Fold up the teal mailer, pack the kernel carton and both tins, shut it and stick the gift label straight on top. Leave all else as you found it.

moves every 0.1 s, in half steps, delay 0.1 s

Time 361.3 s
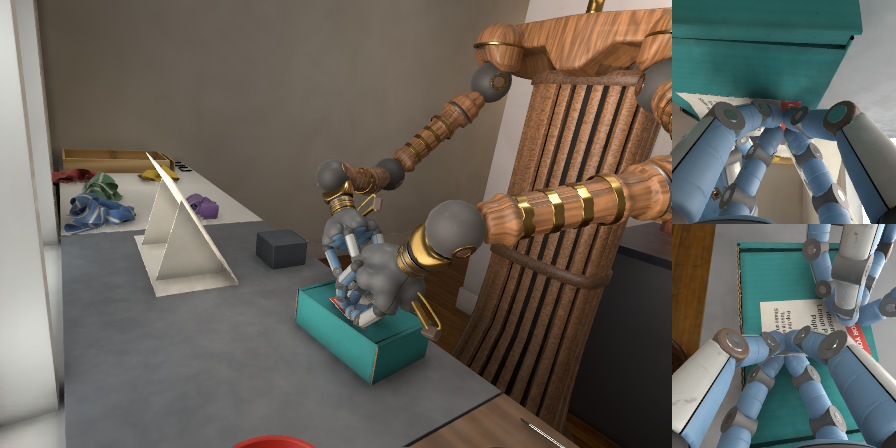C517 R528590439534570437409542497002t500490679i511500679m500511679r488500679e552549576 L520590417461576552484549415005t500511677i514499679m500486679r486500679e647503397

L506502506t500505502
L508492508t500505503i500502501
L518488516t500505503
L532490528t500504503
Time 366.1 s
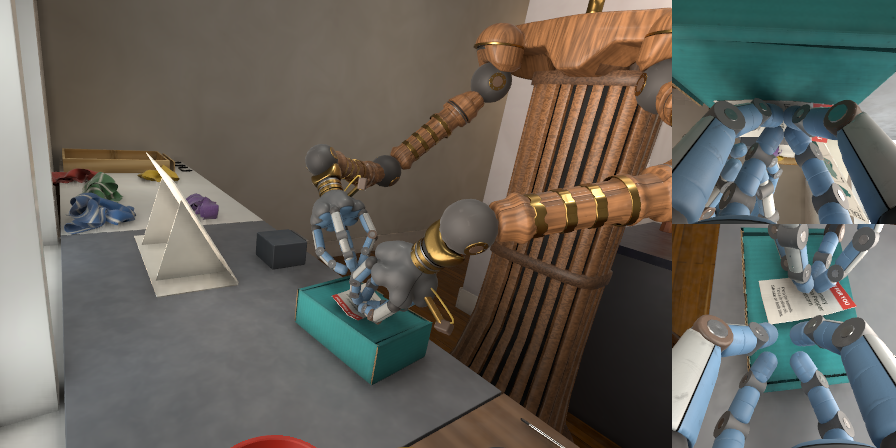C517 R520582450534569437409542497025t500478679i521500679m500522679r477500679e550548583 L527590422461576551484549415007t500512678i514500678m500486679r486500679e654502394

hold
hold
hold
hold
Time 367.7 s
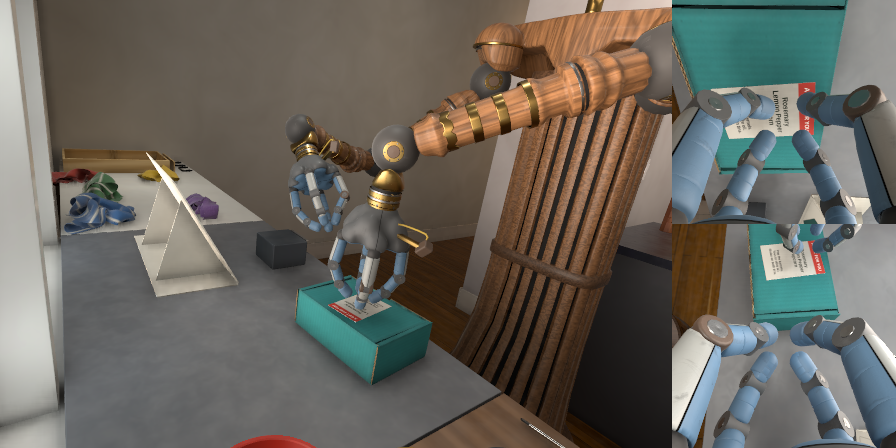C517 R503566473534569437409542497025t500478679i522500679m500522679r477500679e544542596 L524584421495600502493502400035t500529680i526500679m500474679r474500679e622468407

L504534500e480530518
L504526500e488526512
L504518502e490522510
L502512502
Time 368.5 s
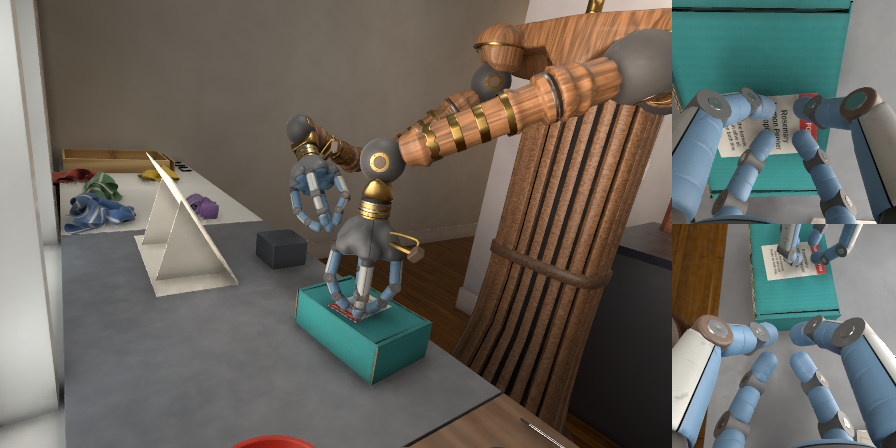C517 R503566473534569437409542497025t500478679i522500679m500522679r477500679e544542595 L523591421498600498494497400031t500526679i525500679m500475678r475500678e617472411

L534484528
L556486548e518468482
L544500536
L518514514
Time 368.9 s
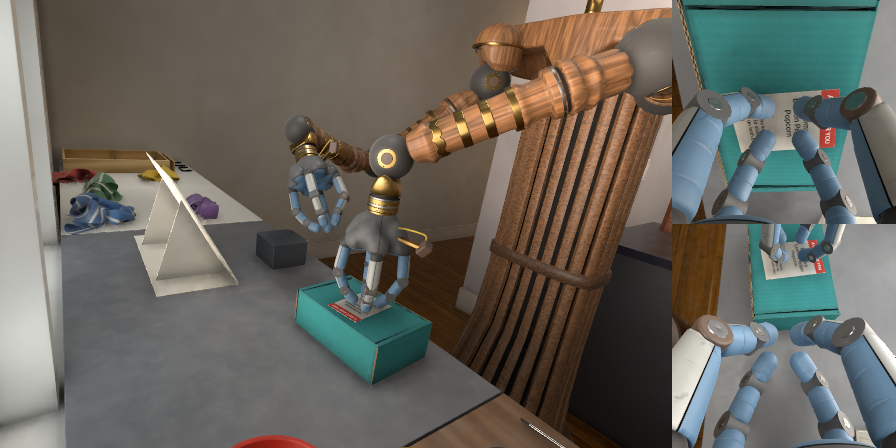C517 R503567473534569437410542497025t500478679i522500679m500522679r477500679e544542596 L529589427497600498493498400032t500526679i526500679m500474679r475500679e621467408

L504520500
L500516498
hold
L502508500
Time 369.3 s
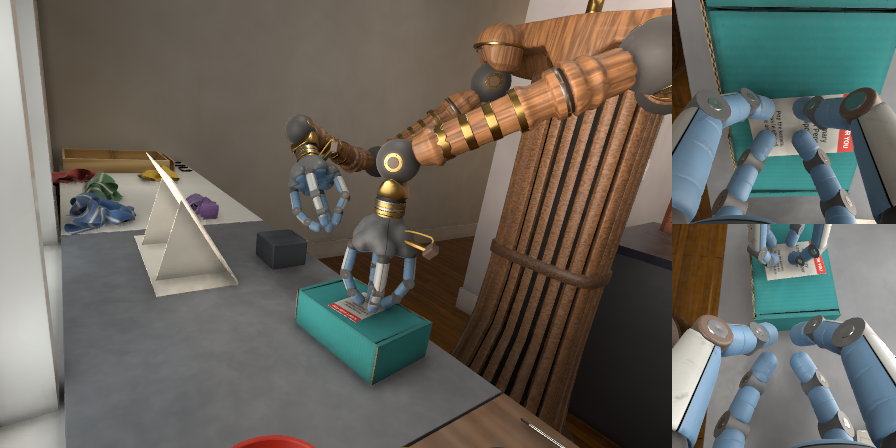C517 R503567473534569437409542497025t500478679i522500679m500522679r477500679e544542595 L531591428498600498494498400031t500525678i525500679m500474678r475500678e621468408

L502498500
L500486502t500501501
L486478516
L476478532e470498526
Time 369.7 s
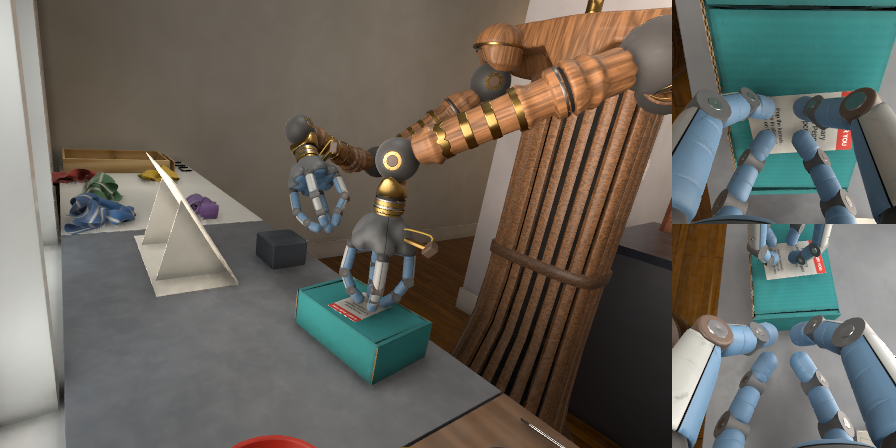C517 R503567473534569437410542497025t500478679i522500679m500522679r477500679e544542595 L531590428498600498494498400032t500526679i526500679m500474679r475500679e621467408

L482500528
L492520514
L500524504
L502516498
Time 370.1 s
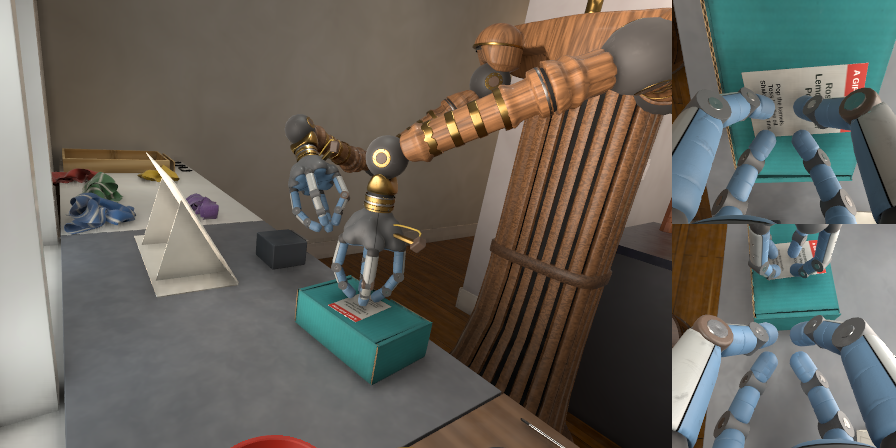C517 R503567473534569437409542497025t500478679i522500679m500522679r477500679e544542595 L526591434498600498493498400032t500526679i526500679m500474679r475500679e617468411

L504512498
L504510500t500501500
L504498500
L500486494
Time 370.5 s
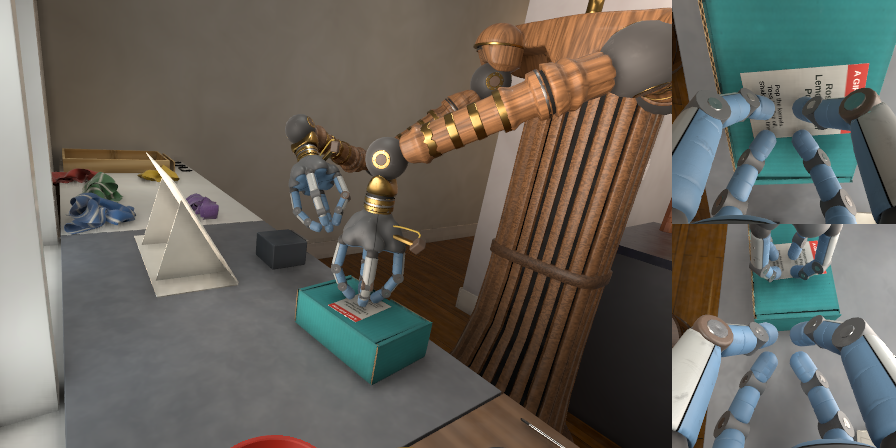C517 R503567473534569437409542497025t500478679i522500679m500522679r477500679e544542595 L526591434498600498493497400031t500525679i525500679m500474678r475500679e617469412

L474476470e486508512
L454476450e474522524
L464498466e474532526
L488522490
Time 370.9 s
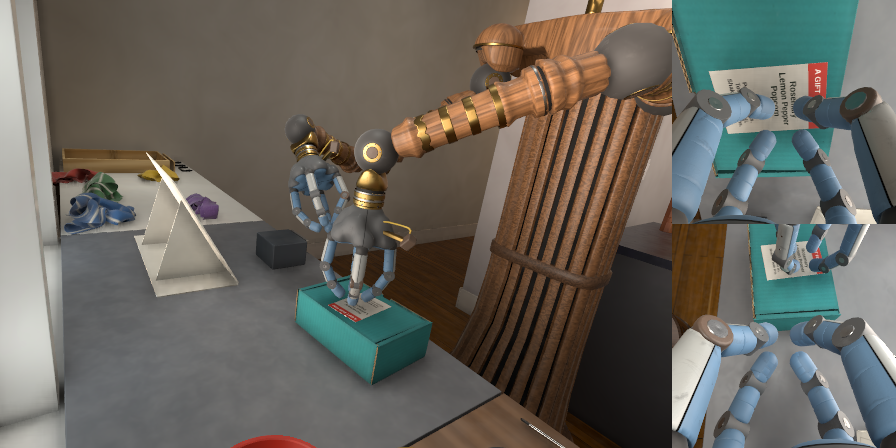C517 R503567473534569437409542497025t500478679i522500679m500522679r477500679e544542595 L521588428498600498493498400032t500526679i526500679m500474679r475500679e615470413

L500524500
L504516502
hold
hold
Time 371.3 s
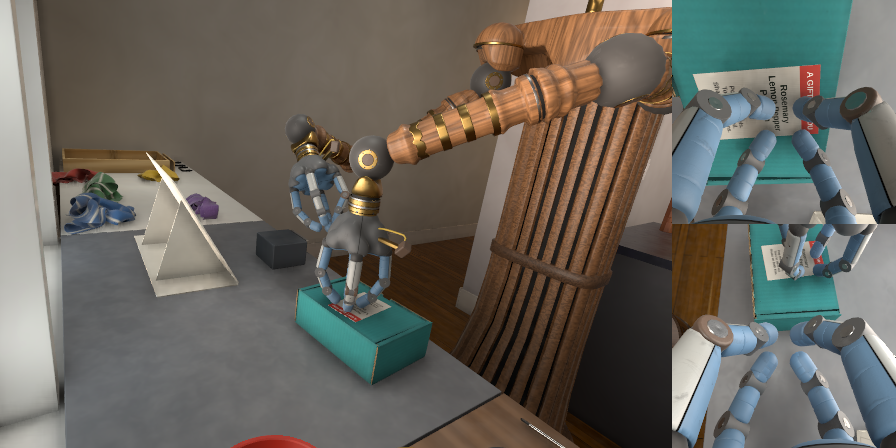C517 R503567473534569437409542497025t500478679i522500679m500522679r477500679e544542595 L519591426498600498494498400031t500526678i525500678m500474678r475500678e614473415

L504498502r499500501
L504484500i501500501
L508462498t500500501
L516444492e512468486
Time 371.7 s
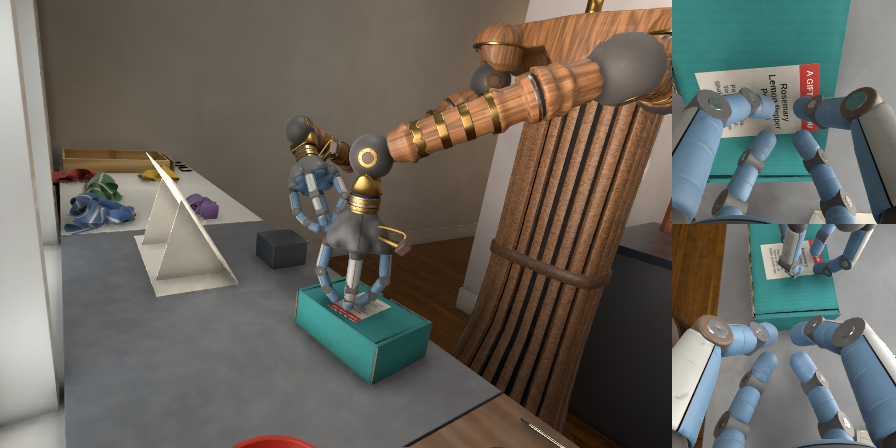C517 R503567473534569437410543497025t500478679i522500679m500522679r477500679e544542595 L519590426498600498493498400032t500526679i526500679m500474679r474500679e614473415

Re498496494 L540442478e528458472
L562444464e544458458
L574446454e558456452
L574448452e564458454
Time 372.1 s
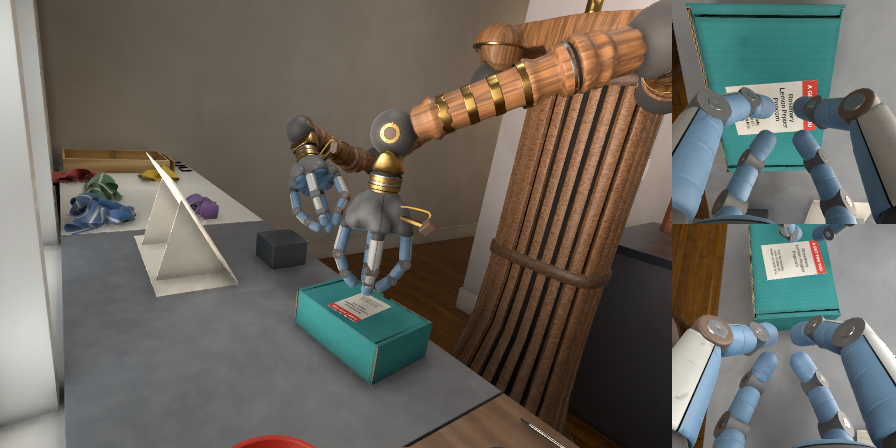C517 R503567473534569437409542497025t500478679i522500679m500522679r477500679e544542595 L528577421497600497493497400032t500526679i526500679m500474679r474500679e621462407

L574448454t500500499e560462460
L570452458e558466466
L544470474
L516488492
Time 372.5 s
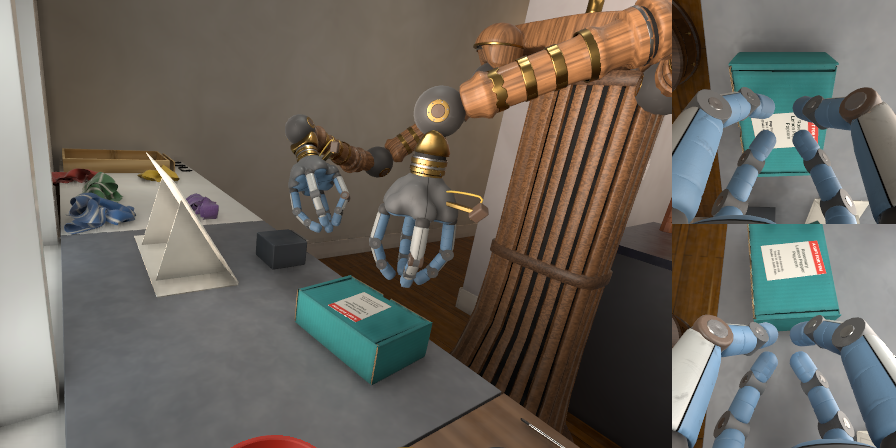C517 R503567472534569437409542497025t500478679i522500679m500522679r477500679e544542595 L541567412497600498493497400031t500526679i526500679m500474679r474500679e637450398

L502500502
hold
hold
hold
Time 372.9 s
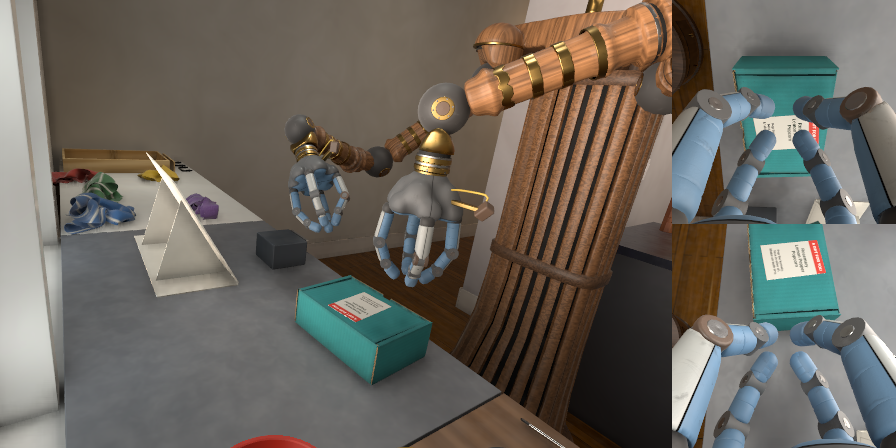C517 R503567473534569437409542497025t500478679i522500679m500522679r477500679e544542595 L543566411497600498493498400032t500526678i526500679m500474679r474500679e638450397

L506498500
R506498500 L508498500
hold
L502498500
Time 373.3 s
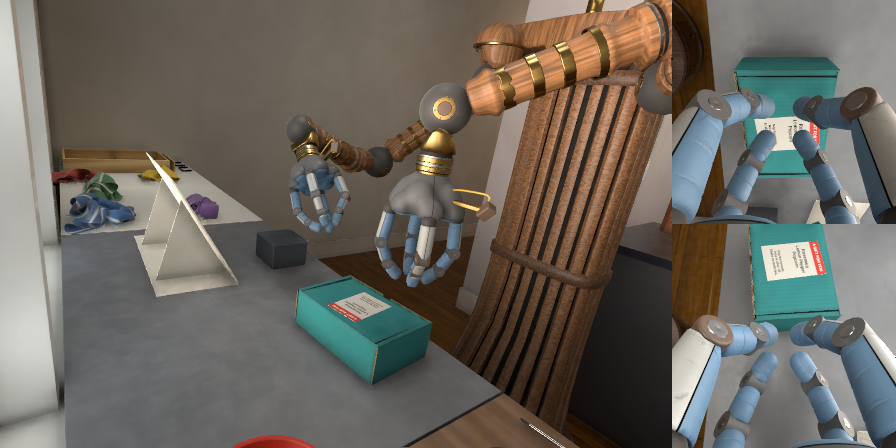C517 R503567472534569437409542497025t500478679i522500679m500522679r477500679e544542595 L543566411497600498493498400032t500526678i526500679m500474679r474500679e639450396

R502498502
hold
R502502490500498498500 L496504508t500505500i505500499m500495500r495500499
R504516468500496494500 L482514520t500511500i511500499m500489500r490500499
